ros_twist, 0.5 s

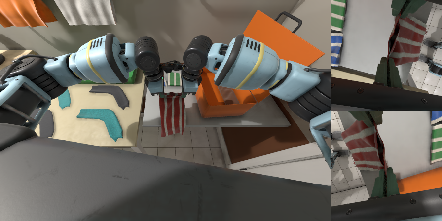R 528 -16 915, 11 7 -99, 98 18 12, 3. L 512 81 916, 15 -16 -98, -98 -17 -13, 3. Base. Head 9 57. Camera 181 11 1301, 53 9 -84, 16 -99 0

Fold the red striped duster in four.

right_twist: {linear: {x: 0.008, y: 0.001, z: -0.003}, angular: {x: 0.00, y: 0.00, z: 0.00}}
right_gripper: {position: 0.003}
left_twist: {linear: {x: 0.009, y: 0.002, z: -0.003}, angular: {x: 0.00, y: 0.00, z: 0.00}}
left_gripper: {position: 0.005}
cmd_vel: {linear: {x: 0.000, y: 0.000}, angular: {z: 0.000}}
head: {pan: 0.00, tilt: 0.00}
